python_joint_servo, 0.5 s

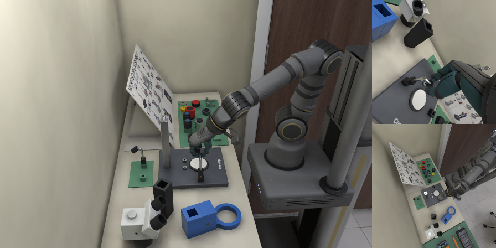R joints 15 -17 42 124 -19 43 32, 392 127 935, -4 -22 -97, 100 4 -5, 5, tips 13 26 104, 13 50 105, 5 38 53. Torso joints 428. Base. Camera 469 915 1597, -4 -82 -57, -100 6 -2
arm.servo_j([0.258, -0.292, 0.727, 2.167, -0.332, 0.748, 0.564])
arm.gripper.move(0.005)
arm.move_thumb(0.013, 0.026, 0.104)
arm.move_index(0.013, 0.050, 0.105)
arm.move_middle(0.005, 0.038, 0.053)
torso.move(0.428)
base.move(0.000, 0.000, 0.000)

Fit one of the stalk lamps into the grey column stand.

arm.servo_j([0.270, -0.279, 0.748, 2.192, -0.358, 0.717, 0.597])
arm.gripper.move(0.000)
arm.move_thumb(0.014, 0.039, 0.100)
arm.move_index(0.015, 0.038, 0.101)
arm.move_middle(0.005, 0.038, 0.052)
